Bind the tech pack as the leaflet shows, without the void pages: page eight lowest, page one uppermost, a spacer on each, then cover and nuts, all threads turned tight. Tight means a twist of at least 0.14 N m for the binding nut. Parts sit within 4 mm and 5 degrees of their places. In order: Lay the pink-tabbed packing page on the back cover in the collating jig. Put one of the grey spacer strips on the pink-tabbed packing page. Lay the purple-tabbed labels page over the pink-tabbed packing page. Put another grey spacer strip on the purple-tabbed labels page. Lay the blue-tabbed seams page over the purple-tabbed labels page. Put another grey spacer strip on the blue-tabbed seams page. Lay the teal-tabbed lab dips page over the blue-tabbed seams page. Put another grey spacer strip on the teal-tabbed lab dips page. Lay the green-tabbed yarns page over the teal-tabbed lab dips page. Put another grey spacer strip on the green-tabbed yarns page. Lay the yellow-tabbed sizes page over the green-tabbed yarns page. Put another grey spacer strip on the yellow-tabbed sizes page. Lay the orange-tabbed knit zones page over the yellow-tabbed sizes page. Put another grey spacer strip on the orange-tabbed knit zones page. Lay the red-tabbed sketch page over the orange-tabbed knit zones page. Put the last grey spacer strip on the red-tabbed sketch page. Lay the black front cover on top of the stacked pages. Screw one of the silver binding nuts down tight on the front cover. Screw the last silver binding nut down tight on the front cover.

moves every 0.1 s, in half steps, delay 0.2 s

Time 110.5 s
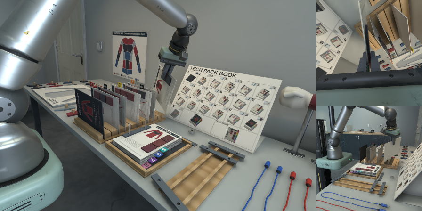C518 R514533437473589536406484470006e455455373

R515524402503540558500
R503528401505538561500
R490536406505534563500
R479542411508530564500
R473548418512528562500
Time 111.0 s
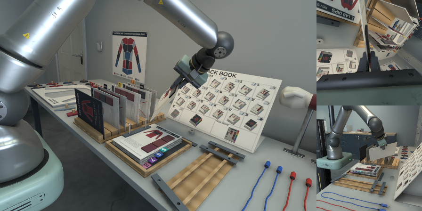C518 R521539411452568555421439508006e469460365

R469552424514528557500
R467556434513526551500
R469556444512524543500e555540440
R472552455512520532500e546534430
R479542466509516522500e536530441
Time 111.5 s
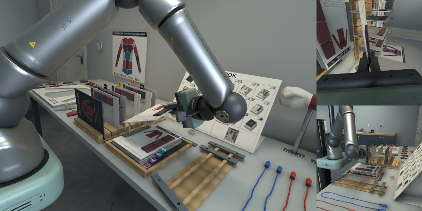C518 R514552389442530575470406514006e485470356

R488526483506508513500e519518468
hold
hold
hold
R500502500
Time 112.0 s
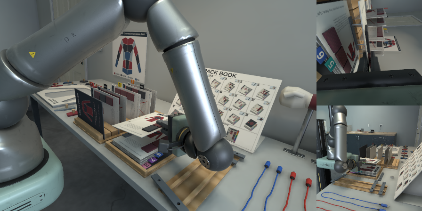C518 R509561381447513584490401509006e493477344

R500506500
R500510500
R502512499498502501500
R500516500497502499500
R498518501496500495500
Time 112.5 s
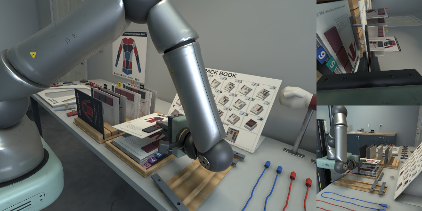C518 R509562381447513584490401509006e494478344

R499522503492500492500
R499524503492500491500
R498520501492500492500
R498512501496500495500
hold
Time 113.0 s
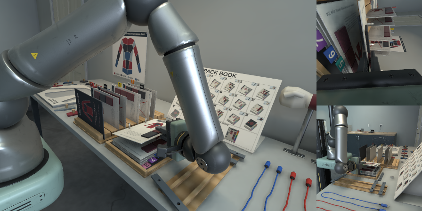C518 R509568382448520583485402514006e494478345

R500502500
hold
hold
R500500500500500500515
hold
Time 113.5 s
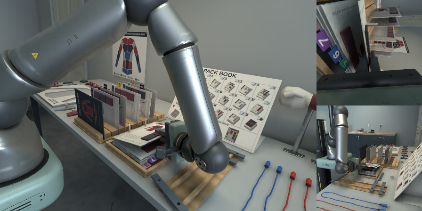C518 R509569382449523583483403516006e494478345

hold
hold
R500500500500500500515
hold
hold
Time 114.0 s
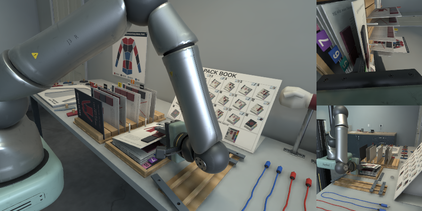C518 R509569382449523583483403516022e494478345

hold
R514498487
R531498471
R552500454
R562500443
R558492447
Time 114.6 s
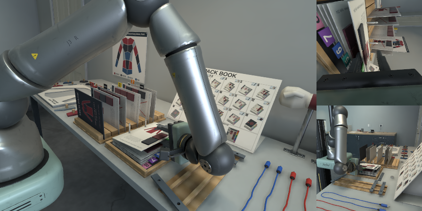C518 R512569379449523583483403516037e495480344

R547482453499498498500e507512460
R531486456496488486500e500500465
R519494453493478473497e496494486
R506502454491466463500
R497508451489458455497
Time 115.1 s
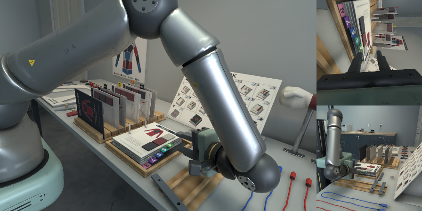C518 R526567365446526580478404517037e499484335

R490514447488456451500
R488516446487454449500
R485518450486452447500
R483518451485450445500
R483518451485450445500
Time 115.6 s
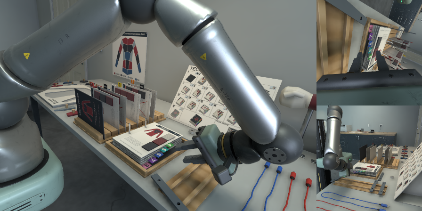C518 R525569351439558553435424509032e493477337

R484518452486452447500
R485518454486452447500
R486516458486452447500
R489514465487454449500
R493512468486458452500
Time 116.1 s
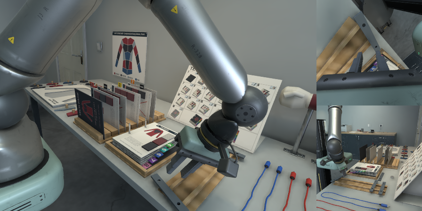C518 R520575337461590519409465478032e478461340

R493508475489464459500
R494506481490472467500
R497502488494484481500
hold
R502500499
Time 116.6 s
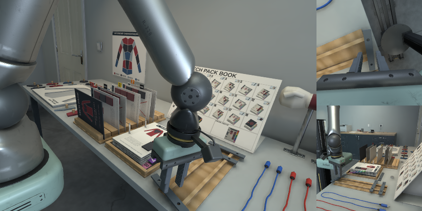C518 R518578329498600501415498447032e461451339

hold
R500504500
R500516500
R500528500
R502526499500502500500
